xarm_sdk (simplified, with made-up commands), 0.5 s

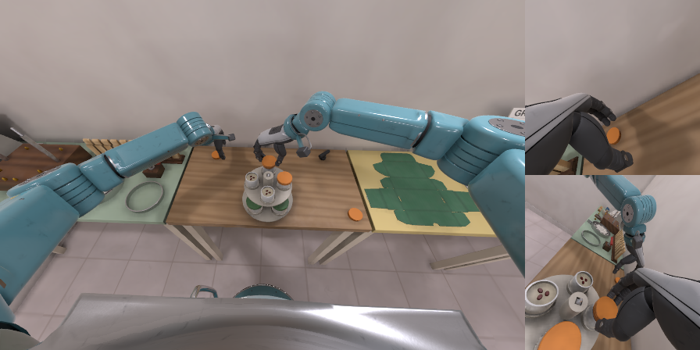R 514 -5 950, 1 0 -100, 37 93 0, 39, tips 17 19 124, 22 74 125, 4 72 125. L 612 173 894, 7 -12 -99, -98 -20 -4, 61, tips 15 -9 124, 21 -85 126, 4 -85 125. Base. Head 2 53. Camera 136 3 1372, 60 2 -80, 4 -100 0
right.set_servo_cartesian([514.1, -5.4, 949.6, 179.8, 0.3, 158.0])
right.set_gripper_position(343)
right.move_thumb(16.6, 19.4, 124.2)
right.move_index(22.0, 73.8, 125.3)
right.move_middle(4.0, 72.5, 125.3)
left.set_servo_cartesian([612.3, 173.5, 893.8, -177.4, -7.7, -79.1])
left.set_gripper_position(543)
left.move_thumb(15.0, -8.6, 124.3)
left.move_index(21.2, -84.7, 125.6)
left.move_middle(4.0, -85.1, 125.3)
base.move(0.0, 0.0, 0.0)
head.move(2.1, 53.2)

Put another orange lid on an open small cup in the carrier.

right.set_servo_cartesian([514.1, -5.4, 949.5, 179.8, 0.2, 158.0])
right.set_gripper_position(212)
right.move_thumb(21.1, 61.4, 107.2)
right.move_index(20.2, 44.7, 115.3)
right.move_middle(4.7, 56.9, 120.1)
left.set_servo_cartesian([660.3, 214.1, 868.3, -178.6, -9.2, -56.8])
left.set_gripper_position(550)
left.move_thumb(15.1, -7.9, 124.3)
left.move_index(21.2, -85.4, 125.6)
left.move_middle(4.0, -85.3, 125.3)
